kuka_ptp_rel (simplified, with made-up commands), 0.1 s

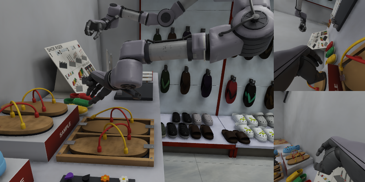R joints 45 -7 59 64 -72 -33, 665 21 314, -11 73 -68, 70 54 47, 11, tips 15 28 124, 22 65 125, 5 43 74, -11 40 66, -27 38 59. L joints -11 41 94 98 -30 -106, 488 405 128, 69 6 -72, -41 85 -32, 27, tips 15 -26 124, 22 -68 125, 5 -68 125, -11 -40 66, -27 -38 59. Torso joints 619. Base. Camera 164 1001 390, 24 -91 -34, -97 -25 0

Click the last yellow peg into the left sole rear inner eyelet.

R: GRIP(10.6)
L: PTP_REL {A1 0.65, A2 -0.18, A3 -1.53, A4 0.74, A5 -2.75, A6 -3.78}
L: GRIP(27.2)
